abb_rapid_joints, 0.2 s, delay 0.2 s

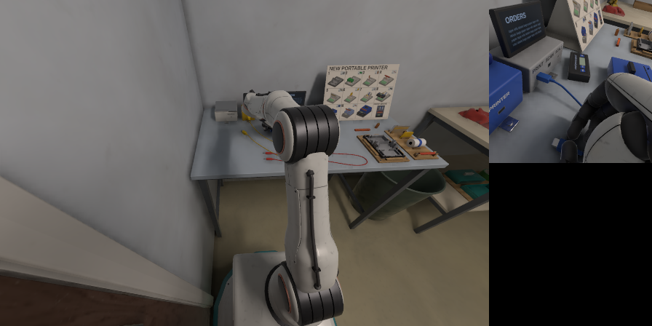R joints -8 29 86 -68 65 110, 784 -47 8, 41 1 -91, 9 -100 3, 0, tips 25 54 154, 26 81 157, 9 61 106, -14 57 94, -30 56 84. Torso joints 346. Base. Camera 21 152 562, 68 -4 -73, -5 -100 0
MoveAbsJ [-7.8,29.1,86.2,-68.4,64.7,110.0], vmax, fine, tool0;
g_MoveTo 0.0;
Set_thumb [25.3,53.8,154.0];
Set_index [25.6,80.9,157.5];
Set_middle [9.3,61.4,105.5];
Set_ring [-14.0,57.1,93.9];
Set_little [-29.9,55.5,84.4];
Set_torso [346.1];
Set_base [0.0,0.0,0.0];

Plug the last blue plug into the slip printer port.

MoveAbsJ [-11.9,31.9,87.1,-84.2,72.8,115.7], vmax, fine, tool0;
Set_thumb [23.9,53.2,154.4];
Set_index [25.5,80.2,157.3];
Set_middle [9.2,61.5,105.5];
Set_ring [-13.9,57.2,93.5];
Set_little [-29.4,55.3,83.8];
